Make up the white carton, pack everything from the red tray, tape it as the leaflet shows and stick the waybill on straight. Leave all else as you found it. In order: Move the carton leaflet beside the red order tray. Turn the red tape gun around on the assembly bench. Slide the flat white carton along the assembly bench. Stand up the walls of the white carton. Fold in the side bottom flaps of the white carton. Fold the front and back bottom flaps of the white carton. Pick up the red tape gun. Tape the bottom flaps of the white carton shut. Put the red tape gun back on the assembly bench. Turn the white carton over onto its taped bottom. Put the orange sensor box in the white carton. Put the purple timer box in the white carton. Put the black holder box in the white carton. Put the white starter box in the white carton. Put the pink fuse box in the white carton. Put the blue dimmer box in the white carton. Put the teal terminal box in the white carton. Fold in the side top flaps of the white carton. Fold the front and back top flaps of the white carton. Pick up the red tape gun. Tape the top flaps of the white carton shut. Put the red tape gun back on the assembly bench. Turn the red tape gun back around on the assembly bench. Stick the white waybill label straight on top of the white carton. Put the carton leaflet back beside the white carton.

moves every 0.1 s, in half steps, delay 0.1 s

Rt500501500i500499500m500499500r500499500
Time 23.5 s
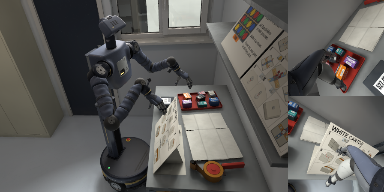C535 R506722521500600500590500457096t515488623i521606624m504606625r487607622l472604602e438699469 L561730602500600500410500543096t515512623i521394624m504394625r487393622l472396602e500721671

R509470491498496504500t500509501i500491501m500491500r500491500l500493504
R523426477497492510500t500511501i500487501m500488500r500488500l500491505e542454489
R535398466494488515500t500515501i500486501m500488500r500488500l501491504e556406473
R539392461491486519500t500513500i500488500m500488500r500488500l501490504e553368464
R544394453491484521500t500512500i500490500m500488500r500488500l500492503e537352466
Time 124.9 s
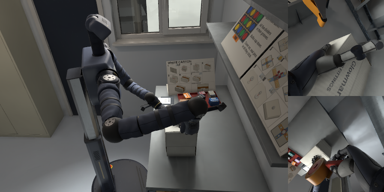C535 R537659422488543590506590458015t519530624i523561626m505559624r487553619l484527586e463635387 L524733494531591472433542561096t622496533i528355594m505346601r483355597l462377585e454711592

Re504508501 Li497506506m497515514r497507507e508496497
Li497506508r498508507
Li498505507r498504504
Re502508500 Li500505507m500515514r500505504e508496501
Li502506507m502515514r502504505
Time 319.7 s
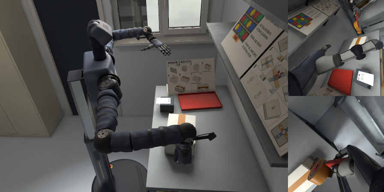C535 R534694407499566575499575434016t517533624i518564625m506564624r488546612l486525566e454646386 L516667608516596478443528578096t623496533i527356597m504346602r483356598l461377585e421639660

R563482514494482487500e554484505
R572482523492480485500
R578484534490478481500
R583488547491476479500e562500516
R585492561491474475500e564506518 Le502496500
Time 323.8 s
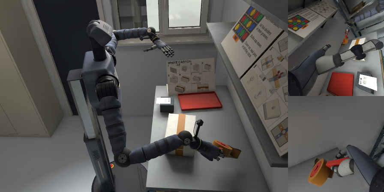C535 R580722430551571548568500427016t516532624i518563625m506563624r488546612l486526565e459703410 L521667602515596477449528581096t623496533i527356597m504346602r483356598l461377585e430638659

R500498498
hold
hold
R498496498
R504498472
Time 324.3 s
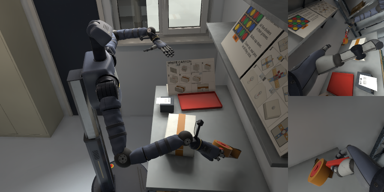C535 R580722430551571548568501427016t516532624i518563625m506563624r488546612l486526565e460703410 L521667602515596477449528581096t623496533i527356597m504346602r483356598l461377585e430638659

R509500443
R513502427
R513500429
R508498457501500496500
hold
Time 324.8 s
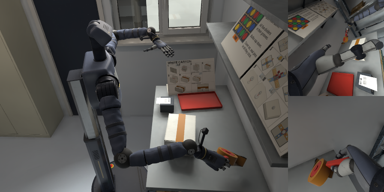C535 R583723414552571548568500427016t516532624i518563625m506563624r488546612l486526565e461697405 L521667601515596477449528581096t623496533i527356597m504346602r483356598l461377585e430638659

hold
hold
hold
hold
R498528498t501519494i503494498m499498499r500513509l493518535
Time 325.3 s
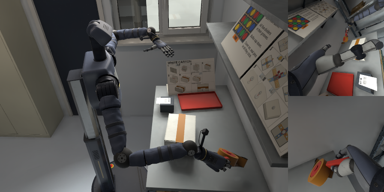C535 R583723415552571548568499427016t516532624i518563625m506563624r488546613l486526566e460697405 L521667602515596477449528581096t623496533i527356597m504346602r483356598l461377585e430638659

R496558499t503535485i502485495m499493498l486535544
R494566499t506547475i502478491m499489496r500510507l489533535
R494554497t508546475i500478491r501499500l493522512
R495550495m500487495r501494498
R493556495t508545474i498477490m500485494r500501501
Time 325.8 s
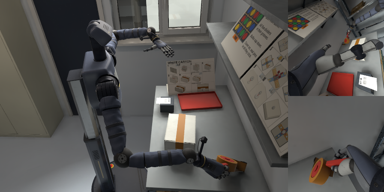C535 R582739414553570548568499427016t514533625i521563625m504565625r488556621l473560609e459702409 L521667602515596477449528581096t623496533i527356597m504346602r483356598l461377585e430638659

R493556495r500503501
R494560497499500504500e503506506
R496558498
R497554496t510546474i497478491r500498499
R494556497
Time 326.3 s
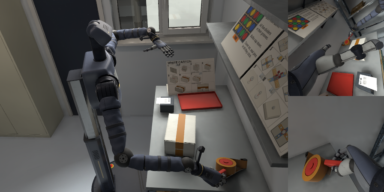C535 R581754412553569548568499427016t513533625i523563624m504566626r487561623l473560609e460704412 L521667602515596477449528581096t623496533i527356597m504346602r483356598l461377585e430638659

R494554497
R496548498t510545474r501495498
R500536498
R502522500t507544475i497475490r502489495l500498500
hold
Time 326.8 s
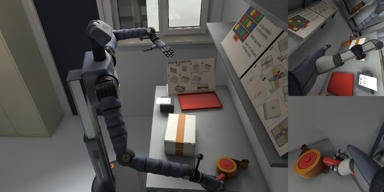C535 R580763412552570549568500427015t518534625i517564625m504564625r487562622l472560609e462705413 L521667602515596477449528581096t623496533i527356597m504346602r483356598l461377585e430638659

Rt505544475r502487495l501497499
Ri504478492r502490496l501500500
hold
hold
R501498496t502544474i503476491r501493497
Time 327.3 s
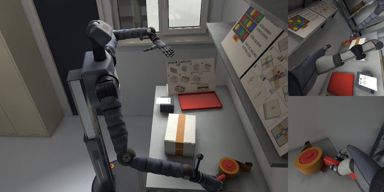C535 R580763412552570548568499427015t520534625i518565625m504563625r488559621l473559609e462705413 L521667602515596477449528581096t623496533i527356597m504346602r483356598l461377585e430638659

R501498496
Rt501544475i501475491
hold
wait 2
Rt498525491i499487496m501494498r500496498 L502500500
R500496500t501500500i501500500m500499500r500499500 L504500501
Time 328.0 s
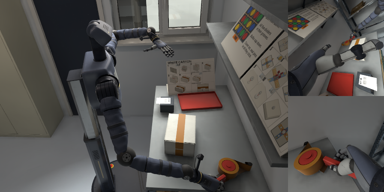C535 R580763411552571548568499427015t520534625i521564625m504563625r488560622l473559609e462705413 L521667602515596477449528581096t623496533i527356597m504346602r483356598l461377585e430638659

Rt500499500i500502500m500501500r500502500l500502500
R500494500t501498499i501503500m499503500r500503500l500503500
Rt500498499i500504500m500504500r500504500l500505500
R498490500t499491499i500508500m500508500r500508500l500509500
R498462500t497483499i500515500m500515500r500511500l499516500
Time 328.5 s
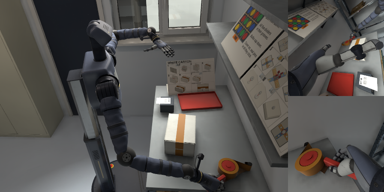C535 R580761412552571548568500427026t520528625i521570625m504568625r488565622l473565609e462705413 L521667602515596477449528581096t623496533i527356597m504346602r483356598l461377585e430638659

R498432498t496483500i500515500m500516500r500516500l499517501
R489418489499506506500i500508500m500510500r500513500l500514500
R477424475498516512500t498496500i500501500m500503500
R456450450497530522500t498499500r499504500e472494486
R439480430496542530500
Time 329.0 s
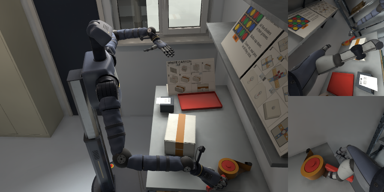C535 R575744406551576541559505419055t516512625i521582626m504582625r488582622l473584609e455703409 L521667602515596477449528581096t623496533i527356597m504346602r483356598l461377585e430638659

R430496418496548534500t499500500
R430502416495548536500
R430502416493548537500
R430500416493550537500
R432500417495550538500e520476482
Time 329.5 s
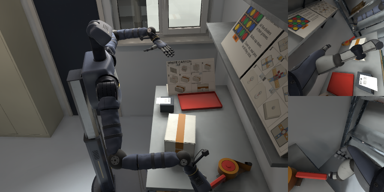C535 R558744385539590519520512403055t515511625i521582626m504582625r487582622l473584609e453701407 L521667602515596477449528581096t623496533i527356597m504346602r483356598l461377585e430638659

R432500415495550538500
R430500414495550538500
R430502414495548538500 L500500500
R432502415495548538500
R438502419494546533500
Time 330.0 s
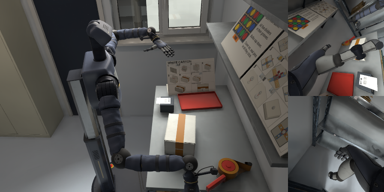C535 R537744360510600502468505405055t515511625i521582626m504582625r487582622l473584609e461695403 L521667602515596477449528581096t623496533i527356597m504346602r483356598l461377585e430638659

R460502448495530522500
R484502482499512510500
hold
hold
hold
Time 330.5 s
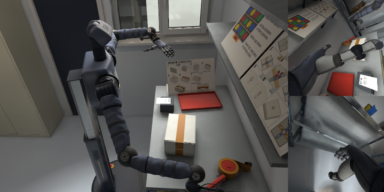C535 R531744353500600500455500411055t515511625i521582626m504582625r487583622l473584609e466693403 L521667602515596477449528581096t623496533i527356597m504346602r483356598l461377585e430638659

hold
R500502500
R500502502
hold
hold
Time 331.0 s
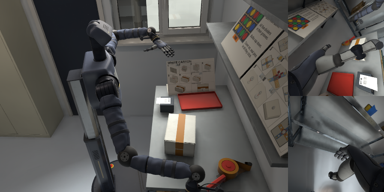C535 R531744354500600500455500411055t515511625i521582626m504582625r487583622l473584609e466693403 L521667602515596477449528581096t623496533i527356597m504346602r483356598l461377585e430638659

hold
B500500503
B500500514
B500500529
R501498504 L498500504 B500500544
B500500556
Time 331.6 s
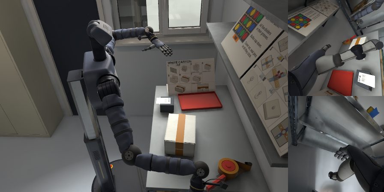C535 R543745362500600500462500408055t515511625i521582626m504582625r487583622l473584609e474693407 L515666609516596478443527577096t623496533i527356597m504346602r483356598l461377585e420638660

R501498504 L497500506 B500500565
R502500502 B500500571
B500500574
R500500500 B500500573
B500500569
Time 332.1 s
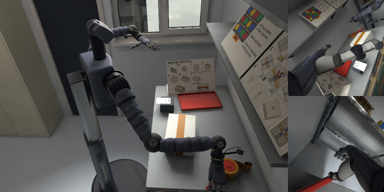C535 R579745401500600500487500401055t515511625i521582626m504582625r487583622l473584609e501693426 L488667632522596483425528560096t623496533i527356597m504346602r483356598l461377585e383638656

B500500562
B500500552
R498500498 B500500538
B500500524
R501502494 L502500496
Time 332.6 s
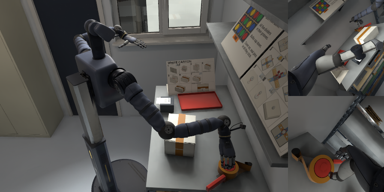C535 R597744431500600500504500400055t515511625i521582626m504582625r487583622l473584609e516693442 L467667643524596487416528546096t623496533i527356597m504346602r483356598l461377585e360638649

R501502494 L504500497
hold
hold
hold
hold
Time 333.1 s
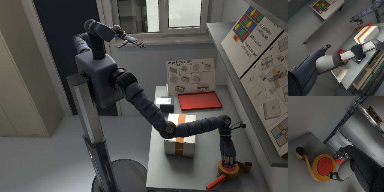C535 R597745430500600500504500400055t515511625i521582626m504582625r487583622l473584609e516693442 L468667643524596487416528546096t623496533i527356597m504346602r483356598l461377585e360638649

Ri500501500
Rt500493501i500510499m500504500r500501500
Rt498477498i500526494m500518497r500510499l499505499
Rt499464491i500539486m500535491r500522496l499516495
Rt498463484i500537483m500541484r501535490l498528487
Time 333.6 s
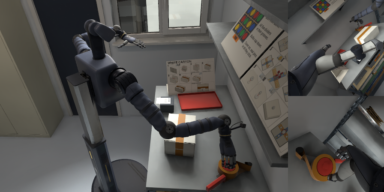C535 R597745430500600500504500400096t514484621i521613617m504607620r487598620l472595607e516693442 L468667643524596487416528546096t623496533i527356597m504346602r483356598l461377585e360638649

Rt501473483i500524487m500528488r501534487l498531480
Rm500516491l499522483
Rm500506496r500513492l500511489
Rr500507495l499507492
R502508500500502500500t500504504i500494505m500494505r500496504l502495505
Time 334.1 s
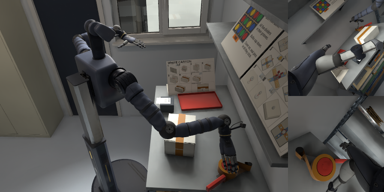C535 R597745430500600500504500400096t515464606i522630607m504630608r488629606l470622588e516693442 L468667643524596487416528546096t623496533i527356597m504346602r483356598l461377585e360638649

R514536504500512500500t500512510i500488510m500489510
R523562507500520500500t500511508i499494503m500498501r500494505l501497504
R521566509500516500500t501500501i500496503m500498502r500496502l500498502
R513558506500508500500t500499499i500497502m500496502r500496503l500498502
R504550502t500499499i500497503m500495504
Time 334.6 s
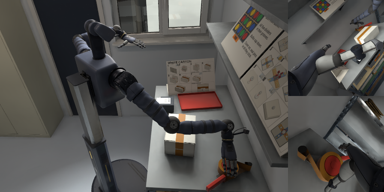C535 R601759432499600501493501400096t515471613i521620615m504621616r488620613l472616593e523694454 L468667643524596487416528546096t623496533i527356597m504346602r483356598l461377585e360638649

R500540500498502498500t500502501i500497502m500496503
R498524500t500502502
Rt500502502
Rt500503501
Rt500511504i500493503m500496501
